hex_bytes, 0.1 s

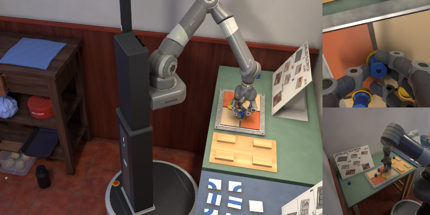R 442 1333 1617, 0 100 0, -89 0 45, 25, tips 0 -22 175, 30 7 177, 0 27 179, -30 -1 172. Base. Camera 1390, 0 63 78, 100 -1 0

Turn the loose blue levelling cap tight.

800800800800800800B8780077680080089D7FE80087B7F48008C0819800800800
